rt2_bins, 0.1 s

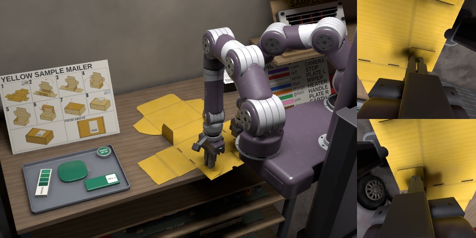R 340 -24 872, 0 0 -100, 100 5 0, 0. L 332 132 873, 0 -1 -100, -100 -6 0, 9. Base. Camera -667 990 2050, 65 -46 -60, -56 -83 3

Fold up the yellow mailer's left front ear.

0 128 128 143 128 128 128 217 128 128 142 128 128 128 217 128 128 128
